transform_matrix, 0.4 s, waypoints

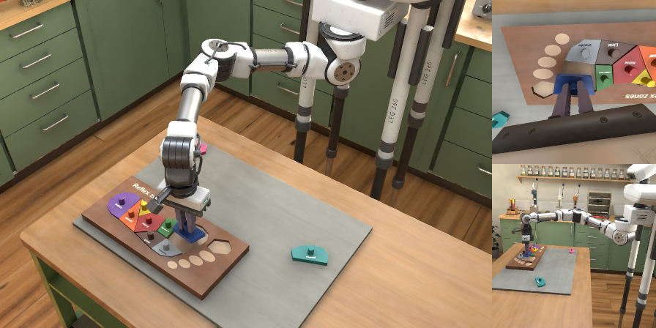R 853 -32 87, 0 1 -100, 21 -98 -1, 14. Base. Camera 1407 553 1000, -59 -44 -67, -60 80 1
matrix: 0.978 0.207 -0.002 0.853 0.207 -0.978 0.010 -0.032 0.000 -0.011 -1.000 0.087; gripper: 0.014
base: 0.000 0.000 0.000

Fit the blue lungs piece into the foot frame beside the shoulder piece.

matrix: 0.993 0.121 0.004 0.865 0.121 -0.993 0.003 -0.042 0.004 -0.003 -1.000 0.070; gripper: 0.000
